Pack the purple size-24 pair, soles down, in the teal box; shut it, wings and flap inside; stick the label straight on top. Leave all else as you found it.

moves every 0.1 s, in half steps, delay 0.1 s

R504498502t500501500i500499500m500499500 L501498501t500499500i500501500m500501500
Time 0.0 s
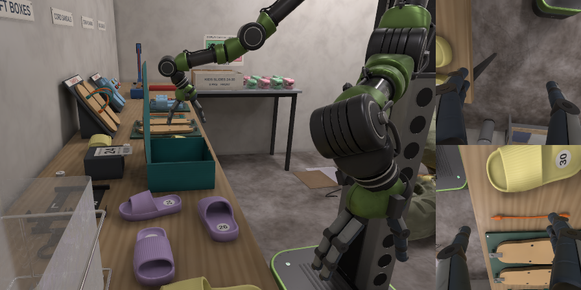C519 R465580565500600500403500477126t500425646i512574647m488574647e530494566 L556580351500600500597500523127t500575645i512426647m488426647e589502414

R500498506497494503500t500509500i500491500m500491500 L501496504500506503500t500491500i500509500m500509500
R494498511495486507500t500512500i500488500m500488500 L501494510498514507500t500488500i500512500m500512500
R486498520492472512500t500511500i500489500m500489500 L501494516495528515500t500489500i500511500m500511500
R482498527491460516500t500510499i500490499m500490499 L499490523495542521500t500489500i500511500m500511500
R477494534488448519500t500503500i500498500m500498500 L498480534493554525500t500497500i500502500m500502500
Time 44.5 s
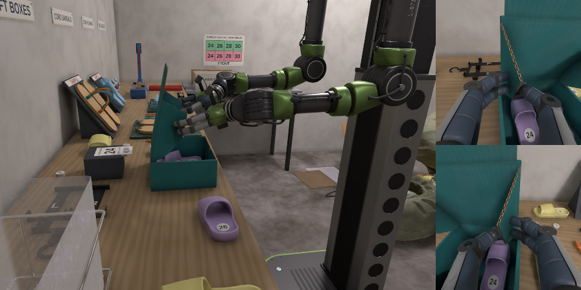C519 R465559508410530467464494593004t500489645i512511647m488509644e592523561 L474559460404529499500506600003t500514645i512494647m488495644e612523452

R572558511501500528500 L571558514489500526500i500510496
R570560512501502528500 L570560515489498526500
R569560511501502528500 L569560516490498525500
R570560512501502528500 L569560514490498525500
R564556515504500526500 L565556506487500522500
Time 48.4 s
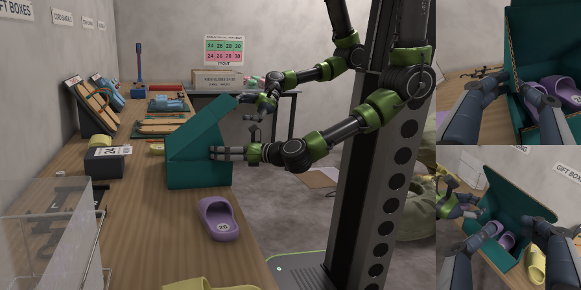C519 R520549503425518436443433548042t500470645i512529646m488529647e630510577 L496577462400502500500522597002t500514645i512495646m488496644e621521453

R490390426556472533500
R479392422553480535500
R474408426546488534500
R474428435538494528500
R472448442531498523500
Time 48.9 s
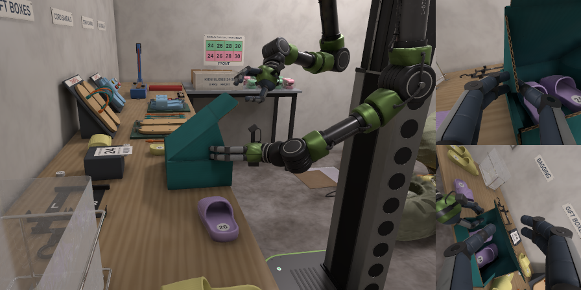C519 R516530488430526433455411512042t500470645i512529646m488529647e612517582 L496577462400502500500522597002t500514645i512495646m488496644e621521453

R470462446529500520500
R464478439533502516500
R453494427540506515500
R450506424543510512500
R453510429540510512500
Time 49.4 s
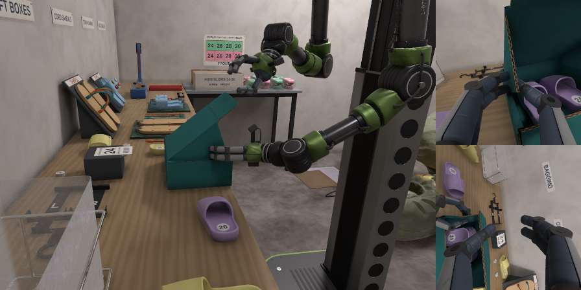C519 R508526476426533442466406491042t500470645i512529646m488529647e594522570 L496577462400502500500522597002t500514645i512495646m488496644e621521453

R467510449531508507500
hold
hold
hold
hold
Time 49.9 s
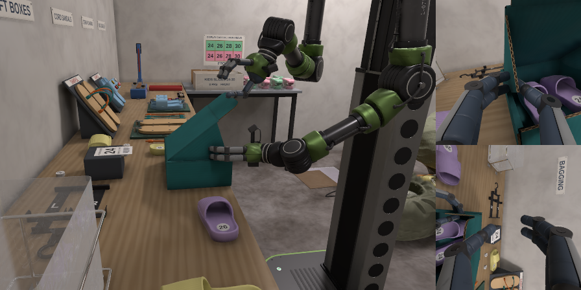C519 R504528469422538449469407479042t500470645i512529646m488529647e586523560 L495577461400502500500522597002t500514645i512495646m488496644e621521453

hold
hold
R513514502
R521530505
R528546507
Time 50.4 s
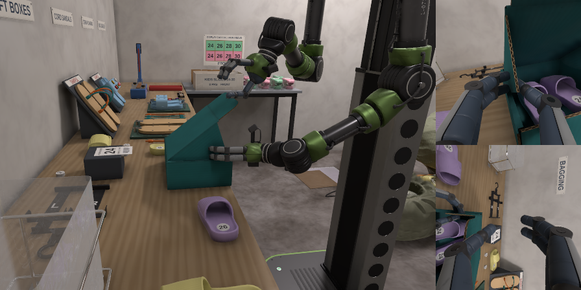C519 R505530469423538449468407479042t500470645i512529646m488529647e587523561 L495577461400502500500522597002t500514645i512495646m488496644e621521453

R528552507
R521558505
R511560503
R501562501
R493562501500502500500t500498501
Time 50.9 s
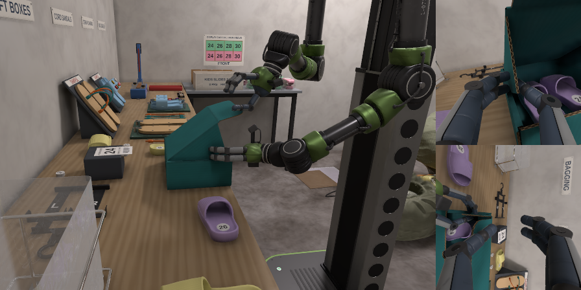C519 R509540470423538449468408479040t500472645i512529646m488529647e590523566 L495577461400502500500522597002t500514645i512495646m488496644e621522453

R486560499503506497500t500497501
R479558497506510492500
R472552498509514486500
R465550497511516482500t500495501
R458546498511516482500t500493501
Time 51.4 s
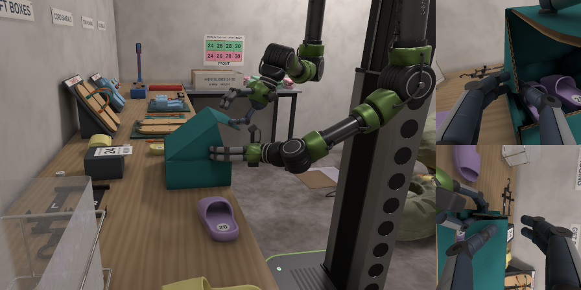C519 R505551470422545456461411478038t500474645i512529646m488529647e588523562 L495577461400502500500522597003t500515645i512496646m488496644e620522453

R455544498508512485500t500492501
R462542499505508490500
R472538501t500493501
R483526502
hold
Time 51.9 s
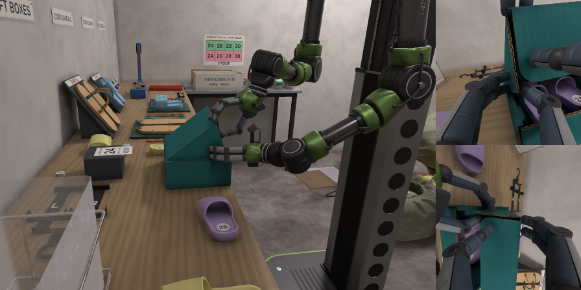C519 R498559469423552462453415477047t500466646i512530647m488529647e583523556 L495577461400502500500522597003t500515645i512496646m488496644e621522453

Rt500502500i500497500m500498500
Rt500507499i500494499m500495499
Rt500511498i500492499m500493499
hold
Ri500492499
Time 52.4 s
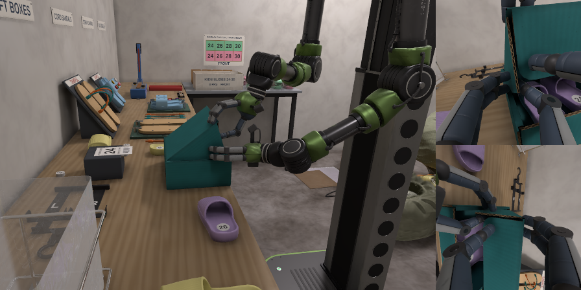C519 R498559469423552462453414477039t500471645i512529647m488526646e583523556 L495577461400502500500522597003t500515645i512496646m488496644e621522453

Rt500505499
Rt500503500i500494499m500497499
Rt500500501i500496499m500499499 Lt500495498i500508496
Rt500499501i500497500 Lt500498500i500503499
Rt500498500m500500501 Lt500501500i500499500m500499500
Rt500498500i500498500 Lt500502500i500498500m500498500
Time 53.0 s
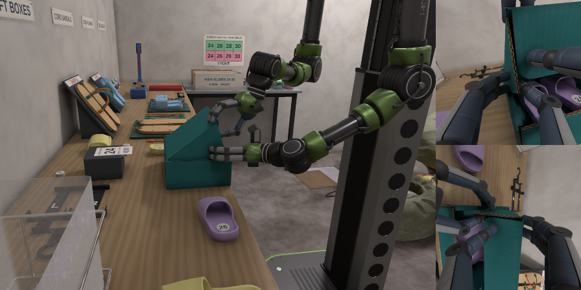C519 R498559469423552462454414478038t500472645i512529647m488526646e583523556 L495577461400502500500522597003t500516646i512496646m488496644e621521453

Rt500498500 Lt500503499i500497499m500496500
Rm500500499 Lt500504500i500496500m500495501
Rm500500499 Lt500506500i500488500m500490501
Rt500499501 Lt500503501i500488501m500490502
Rm500501500 Lt500501500
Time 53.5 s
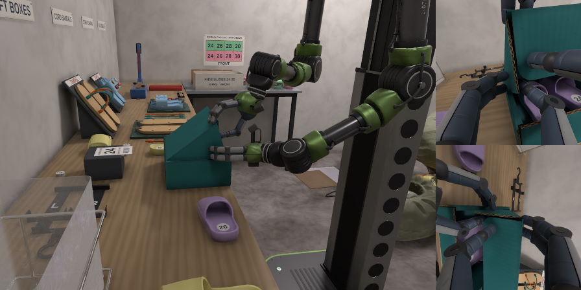C519 R498559469423552462453414477040t500470645i512529647m488526646e583523556 L496577461400502500500523597019t500522646i512486646m488487645e621521453

Lt500499500m500495501
Rt500499500 Lm500497501
Ri500498500 L517498504t500499500
L532498506
L558498510
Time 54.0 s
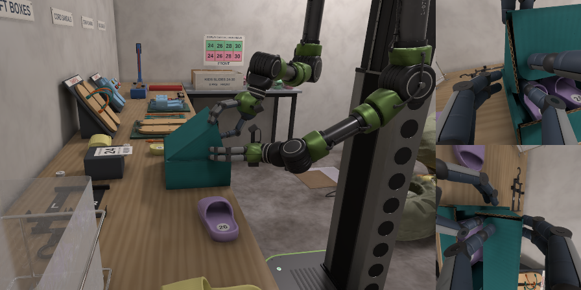C519 R498560469423552462453414477042t500469645i512529647m488527646e583523556 L496577462400502500500523597023t500521646i512481647m488482646e622521454

L572496511
L575494500499496501500
L565494482499490501500
L534494448500484506500
R501502501i500498499 L501492421498480510500
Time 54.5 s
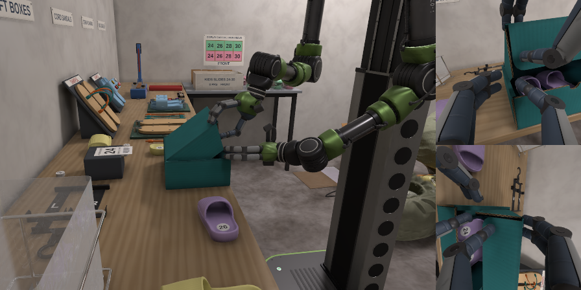C519 R498559469423552462453414477042t500469645i512529647m488527646e583523556 L509576461400502497498523597022t500520646i512481647m488481647e633518456

R507516507498500504500 L478490415496484514500
R514532512498500507500 L463488426495490518500
R523546517497500508500t500501500i500497499m500499500 L457486431493498519500
R529552514 L451484428492502521500
R529546511501500499500i500498500m500500501 L453484424492506518500
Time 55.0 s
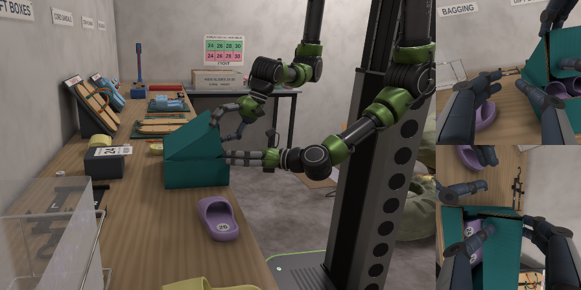C519 R500564471422549462456413478043t500469645i512530647m488527646e586523560 L504574446401491490488525596022t500520646i512481647m488481647e623521459

R526538509506500489500t500499500i500500499m500503500 L459486424494506514500
R524530508513500475500t500498500i500502500m500505500 L472490442
R522526507517500466500t500497500i500502499
R521524508519500459500
R522524507522500456500
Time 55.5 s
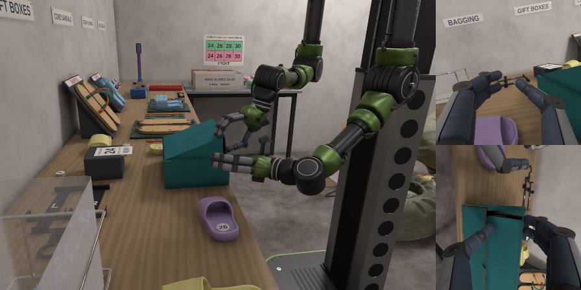C519 R505572473428561465446421473050t500467645i512534647m488533647e584523557 L497572434402483493489527596022t500520646i512481647m488481647e612522456

R519528507521500457500
R518534505519500459500
R512536505514500468500i500497500
R511536503511500477500m500499499
R508536503508500485500i500497500
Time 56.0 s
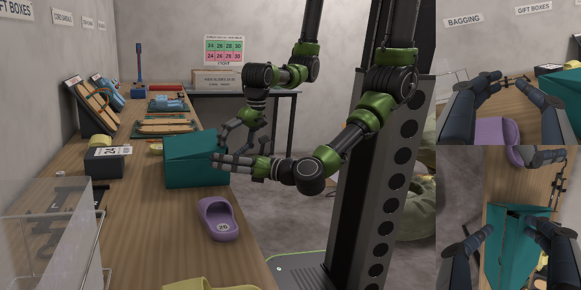C519 R508579474448581474427442464052t500466645i512535646m488534647e578522549 L497572434402483493489527596022t500520646i512481647m488481647e612522456

R508534503505500490500i500496500m500498499
R505526503
hold
Ri500496500m500499500
hold
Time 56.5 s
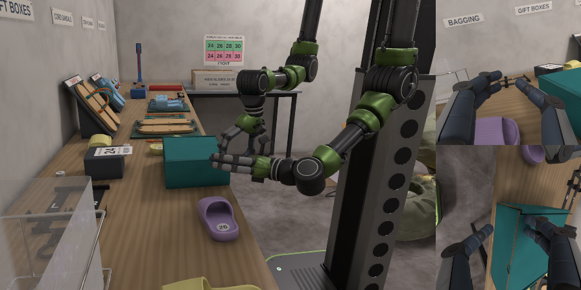C519 R509584474452585477424447463051t500466645i512534647m488533646e576521548 L497571434402483493489527596022t500520646i512481647m488481647e612522456

Rm500500501
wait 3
Ri500496499 L501498501
L500498503
Rm500499500
hold
hold
R501472501500500508500 L495492515493506495500
R503444503496500517500t500504500i500499500 L487484530486514491500
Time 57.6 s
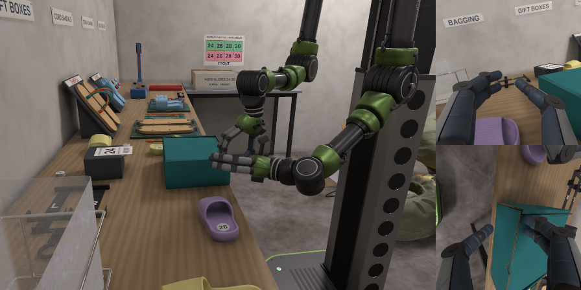C519 R509584474452584477424446463049t500466645i512531646m488533647e577522548 L497571434402484494489528596022t500520646i512481647m488481647e612522456

R505424514490508519500t500505500i500501501 L476472551478526485500
R507422532486520515500t500505500 L471462566471532480500
R509436551480534502500t500505500i500502500 L467456578466536477500
R508452568475548490500t500505500 L469454582463536474500
R507464580473556482500t500505500 L472458574466530477500
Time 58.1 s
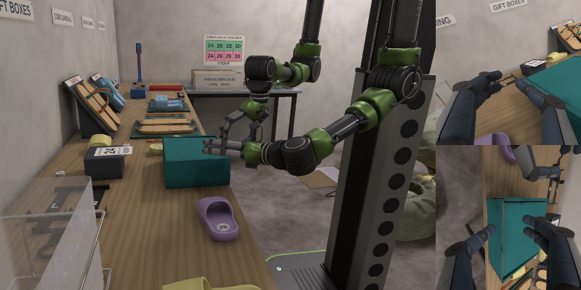C519 R510570480443579477424439480043t500472645i512532647m488533647e583523556 L491565447401498516513545588022t500520646i512481647m488481647e615522456

R507468585471560477500t500505500 L478464560473524482500
R508468587470560476500t500505500 L488476538481516488500
R510466585470560476500t500505500
R510464585470560476500t500505500 L500494508
R511462587470560476500t500505500
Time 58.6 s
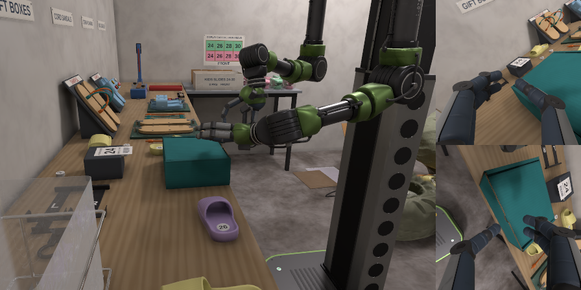C519 R511564497448584483415453525036t500480645i512533646m488533647e592523565 L488561455404509526527554580022t500520646i512481647m488481647e615522455

R511462587470562476500t500505500
R512462588470562476500t500505500
R512462586471562477500t500505500
R514464584471562477500t500505500
R513466580473560479500t500505500
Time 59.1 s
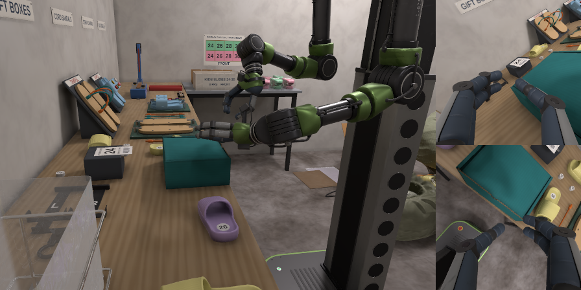C519 R514556516457589486432478570028t500488645i512533646m488533647e603521567 L488561455404509526527554580022t500520646i512481647m488481647e615522455

R513470574474556480500t500505500
R511474560480548483500t500505500
R509478549484538488500t500505500
R505486530490524492500t500502499i500497500m500496500
R503492516t500502500
